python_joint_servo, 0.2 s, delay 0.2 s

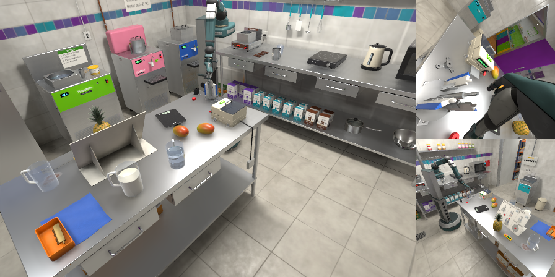R joints 78 62 97 -21 -35, 185 -599 1075, -30 -25 -92, 64 -77 -1, 71, tips 16 -12 123, 16 105 124, 6 42 77. Torso joints 980. Base. Camera 1023 -2218 1823, -38 71 -59, 90 43 -5
arm.servo_j([1.353, 1.081, 1.685, -0.364, -0.617])
arm.gripper.move(0.071)
arm.move_thumb(0.016, -0.012, 0.123)
arm.move_index(0.016, 0.105, 0.124)
arm.move_middle(0.006, 0.042, 0.077)
torso.move(0.980)
base.move(0.000, 0.000, 0.000)

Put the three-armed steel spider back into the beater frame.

arm.servo_j([1.345, 1.074, 1.691, -0.369, -0.625])
arm.move_thumb(0.015, -0.010, 0.124)
arm.move_index(0.015, 0.102, 0.125)
arm.move_middle(0.006, 0.044, 0.074)
